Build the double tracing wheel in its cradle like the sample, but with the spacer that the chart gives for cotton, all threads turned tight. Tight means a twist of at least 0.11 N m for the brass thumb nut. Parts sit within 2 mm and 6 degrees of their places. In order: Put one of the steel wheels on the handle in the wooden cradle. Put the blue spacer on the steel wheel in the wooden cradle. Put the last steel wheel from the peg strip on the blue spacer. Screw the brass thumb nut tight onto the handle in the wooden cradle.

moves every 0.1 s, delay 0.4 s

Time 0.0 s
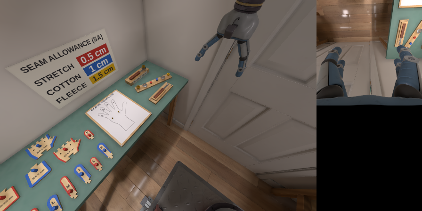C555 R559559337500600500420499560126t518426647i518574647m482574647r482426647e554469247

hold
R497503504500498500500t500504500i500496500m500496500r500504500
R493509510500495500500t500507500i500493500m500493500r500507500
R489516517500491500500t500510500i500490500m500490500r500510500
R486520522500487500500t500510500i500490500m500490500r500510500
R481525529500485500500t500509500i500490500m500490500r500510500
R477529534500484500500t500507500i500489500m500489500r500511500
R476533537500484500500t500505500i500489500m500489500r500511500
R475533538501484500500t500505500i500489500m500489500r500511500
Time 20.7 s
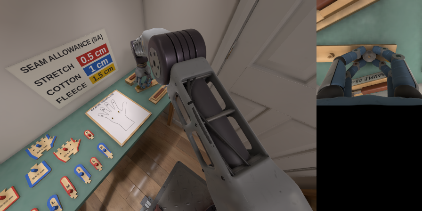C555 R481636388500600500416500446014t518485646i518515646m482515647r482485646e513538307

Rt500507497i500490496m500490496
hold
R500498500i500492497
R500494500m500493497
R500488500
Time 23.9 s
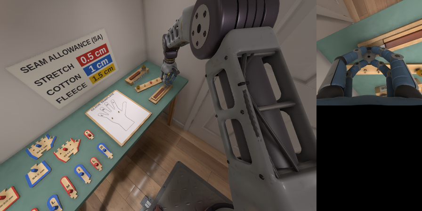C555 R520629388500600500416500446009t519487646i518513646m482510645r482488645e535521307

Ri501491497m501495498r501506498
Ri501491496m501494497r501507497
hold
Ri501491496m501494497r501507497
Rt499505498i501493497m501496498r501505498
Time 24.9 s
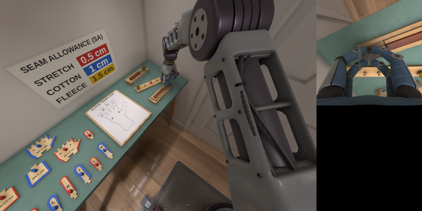C555 R520632388500600500416500446009t519487646i518513646m482510646r482489646e535523307

Rt500497500i500503500m500503500r500497500
Rt499493500i500507500m500510500r500492500
Rt499489500i500510500m500511501r500488500
Rt499493500i500507500r500491500
Rt500498500i500503500r500496500
hold
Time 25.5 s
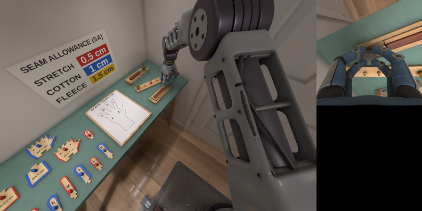C555 R520632388500600500416500446015t519484646i518516646m482513646r482486646e535523307

R500499500
R500494500
R499489500500499500500
R492484500500497500500
R481484499500495500500
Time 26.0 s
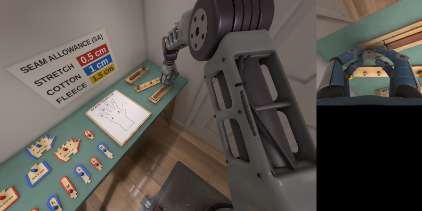C555 R520632388500600500416500446031t518477646i518524646m482523647r482476646e535523307

R466489498500493500500
R453497497500493500500
R445500496500493500500
R442500496500494500500
R441500496500494500500
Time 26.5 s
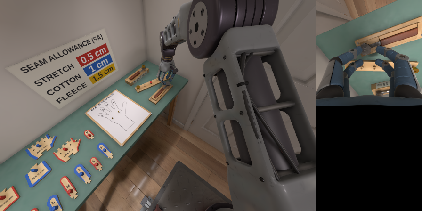C555 R515625388500600500419500442031t518477646i518523646m482523647r482476646e533520306

R441502496500493500500
R446503496500493500500
R454504497500494500500
R464503498500495501500
R473502498500496501500
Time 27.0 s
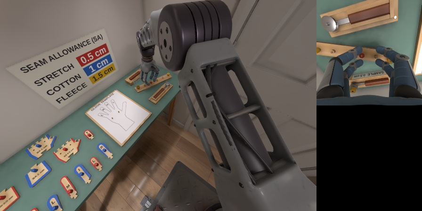C555 R490625386500600500425500434031t518477646i518523646m482523647r482476646e519526304

R485502499
hold
hold
hold
R500506500
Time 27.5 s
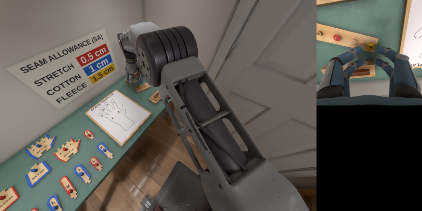C555 R467627385500600500433500426030t518477646i518523646m482523647r482476646e508536304

R500513500
R500517500
R500514500
R500510500
R500507500
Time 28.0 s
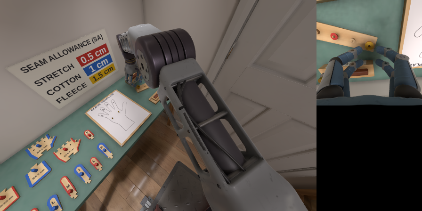C555 R467627385500600500433500426030t518477646i518523646m482523647r482476646e507537304

hold
hold
hold
hold
Rt500501500m500498500
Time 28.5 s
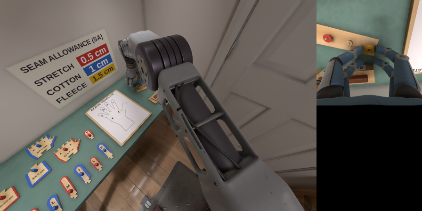C555 R467634385500600500433500426030t518477646i518523646m482523647r482476646e506540305

Rt500504500i500496500m500495500r500504500
Ri500492501r500507501
Rt500504501i500494501m500495500r500509501
Rt500504500i500496500m500495500r500504500
Rt500501500m500498500
Rt500505497i500491496m500493497r500506497
Rt500510495i500483493m500487494r500514494
Rt500514494i500478491m500482492r500518492
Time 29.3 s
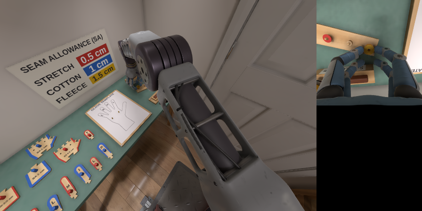C555 R467634385500600500433500426022t518480647i518519647m482519647r482482647e506540305

R501497500i500480492m500487494
R501493500i500480492m500492497r500508497
R501486500
R503481501500499500500
R516482502500493500500
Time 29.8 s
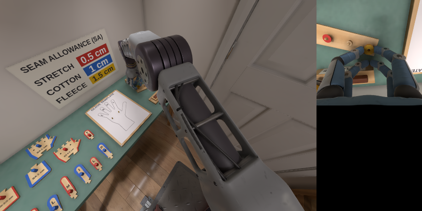C555 R467634385500600500433500426019t518482646i518517646m482507642r482494642e506540305

R532487504500486500500
R547494506500482500500
R553497507500481500500
R556500507500481500500
R555500506500481500500
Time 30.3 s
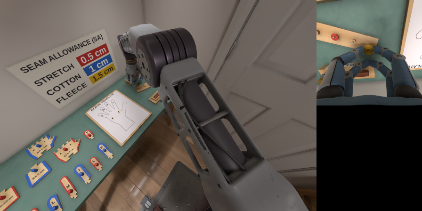C555 R469627385500600500435500424019t518482646i518517646m482506642r482494642e508535304

R550500505500481500500
R542500505500482499500
R532500504500485499500
R523500503500489499500
R513500501500494500500
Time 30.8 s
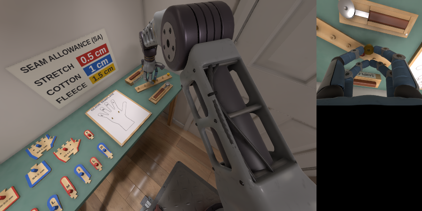C555 R495626388499600500463500407019t518482646i518517646m482506642r482494642e522526305

hold
hold
hold
R506500499
R512501498
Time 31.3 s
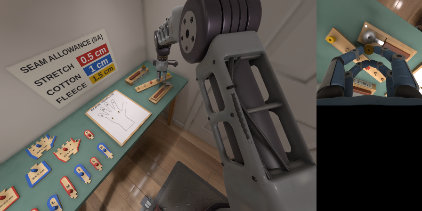C555 R510626390500600500486500401019t518482646i518517646m482506642r482494642e530523306

R514501497
R511502497
R507503498
R503504500
R500504500
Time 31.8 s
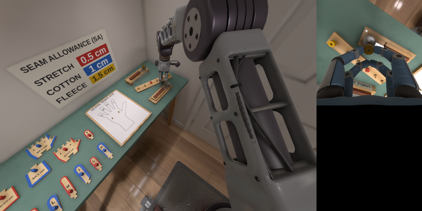C555 R513626390500600500486500401018t518482646i518517646m482506642r482494642e531522306

R500504500
hold
hold
hold
R501500504500524500500
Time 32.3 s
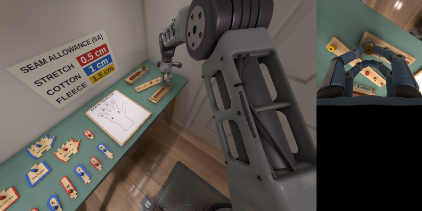C555 R516628389500600500486500401019t518482646i518517646m482506642r482494642e533522306

R502500507500549500500
R505500509500562500500
R506500507500562500500
R508500506500563500500
R509500504500563500500
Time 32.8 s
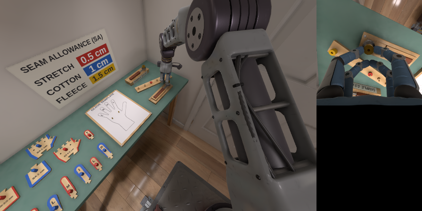C555 R516628390500600500466500406018t518482646i518517646m482506642r482494642e533522307

R510500502500563500500
R510500500500563499500
R509500498500563499500
R508500495501563499500
R508500493501563500500
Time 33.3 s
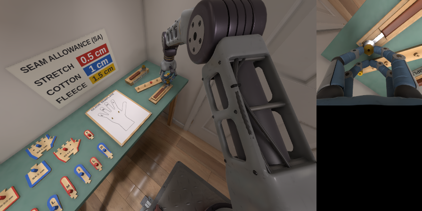C555 R520628393500600500401500487018t518482646i518517646m482506642r482494642e534525309

R506500492500563500500
R504500491500563500500
R502500490500563500500
R500500490501563500500
R498500490500563500500
